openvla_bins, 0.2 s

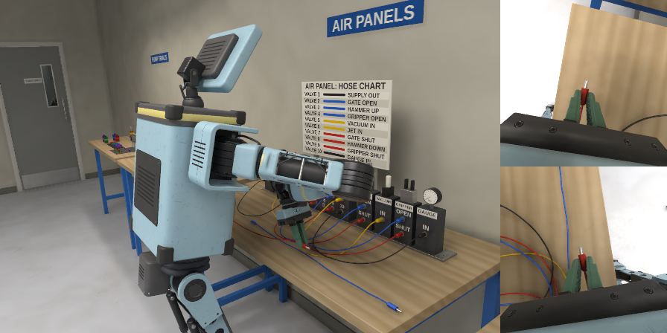R 169 249 1216, 27 96 -7, -80 18 -57, 12. L -211 129 1777, -13 83 55, 86 -18 47, 12. Base. Camera 1471, -5 -97 -24

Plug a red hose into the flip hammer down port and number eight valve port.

131 95 137 128 113 125 0 144 96 126 129 144 133 0 128 128 128
